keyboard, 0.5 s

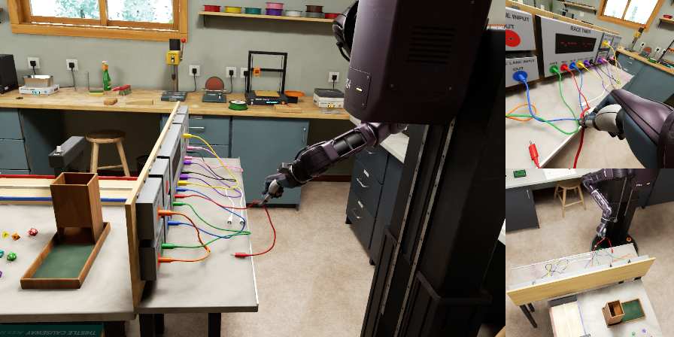R 60 481 924, -38 91 -18, -43 0 90, 0, tips 22 42 104, 14 41 105, 5 37 57, -8 34 51, -18 34 46. Base. Camera 611, 2 38 93, 100 -6 0

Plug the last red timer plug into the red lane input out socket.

> a5 f53 w31 e5
